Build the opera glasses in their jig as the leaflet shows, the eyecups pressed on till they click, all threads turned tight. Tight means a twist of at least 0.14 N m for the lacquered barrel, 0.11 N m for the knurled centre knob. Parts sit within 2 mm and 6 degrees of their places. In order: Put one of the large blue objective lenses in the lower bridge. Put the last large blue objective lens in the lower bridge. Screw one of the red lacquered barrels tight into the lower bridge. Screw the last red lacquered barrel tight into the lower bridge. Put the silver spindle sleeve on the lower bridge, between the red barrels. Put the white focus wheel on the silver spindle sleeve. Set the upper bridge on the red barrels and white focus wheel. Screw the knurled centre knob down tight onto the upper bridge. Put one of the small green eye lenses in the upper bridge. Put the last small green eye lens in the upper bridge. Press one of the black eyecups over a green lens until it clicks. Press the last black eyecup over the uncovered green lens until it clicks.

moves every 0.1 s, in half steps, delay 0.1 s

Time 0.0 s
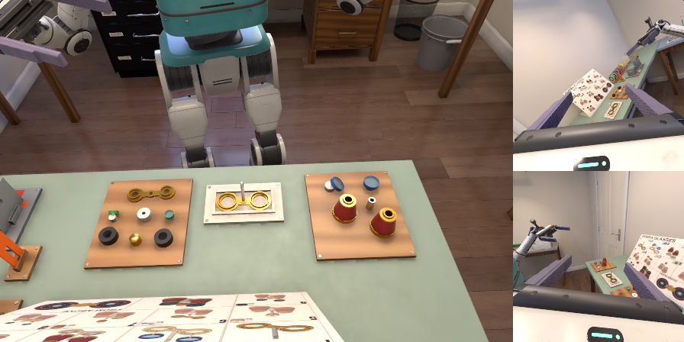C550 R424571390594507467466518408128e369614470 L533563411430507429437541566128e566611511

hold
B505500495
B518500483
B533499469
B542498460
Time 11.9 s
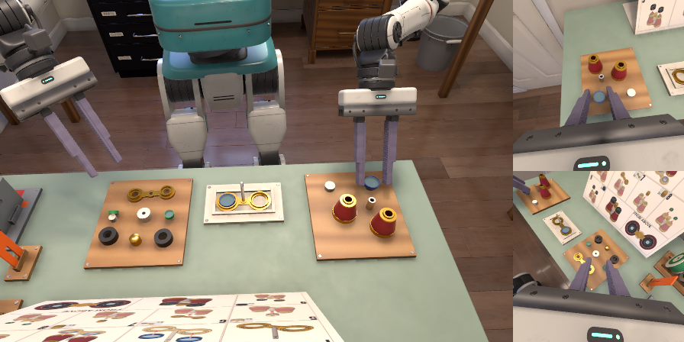C550 R430612348543579456429500430035e355596423 L551632352501578437400500498039e593591455

hold
hold
hold
hold
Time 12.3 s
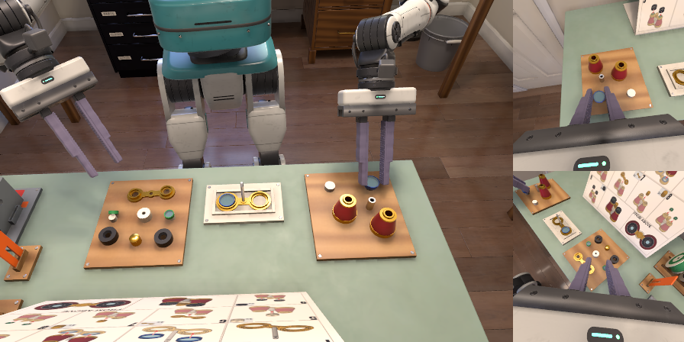C550 R430612348543579456429500430035e355596423 L551632352502578437400500497029e592592455

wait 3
L498486500500502500500
L492472500500506500500
L475472498500514500500
L454480494500526500500
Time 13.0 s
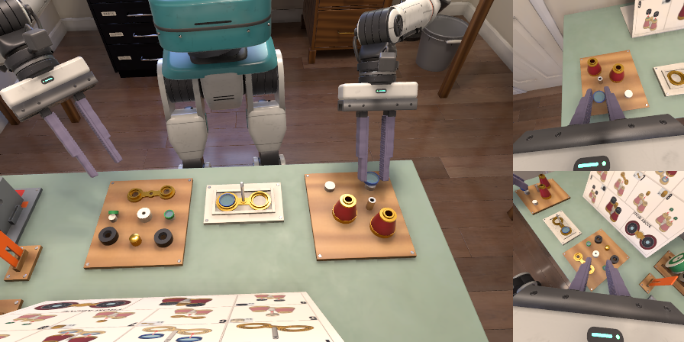C550 R430612348543579456429500430035e355596423 L549628352500578437400500501029e593591454

L430490491500538500500
L413498489500548500500
L405500489500552500500
L405498489500552500500
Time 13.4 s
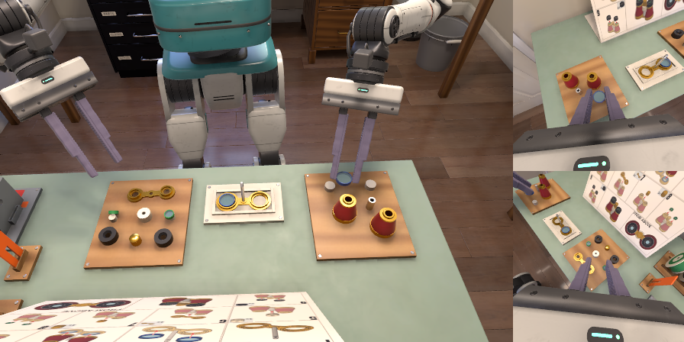C550 R430612348543579456429500430035e355596423 L533626350481578441405500531029e591591449

L405500489500552502500
L405500489500552502500
L405500489500552500500
L407500489500550500500
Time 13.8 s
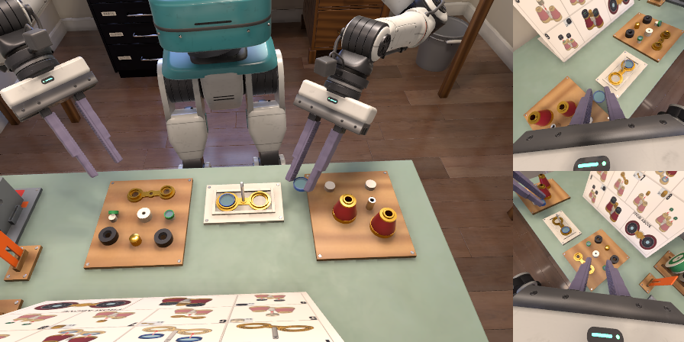C550 R430612348543579456429500430035e355596423 L512626348459578453425500566029e586593437

L420500492500544500500
L437500494498536500500
L460508497498522500500
L481516498500510500500
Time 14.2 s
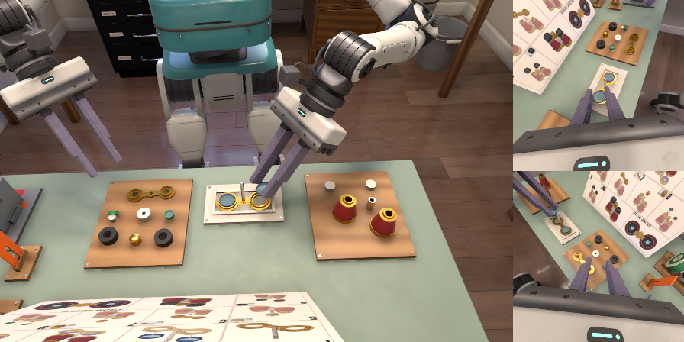C550 R430612348543579456429500430035e355596423 L495626346447578468448500586029e577594425

L494512499500504502500
hold
hold
hold
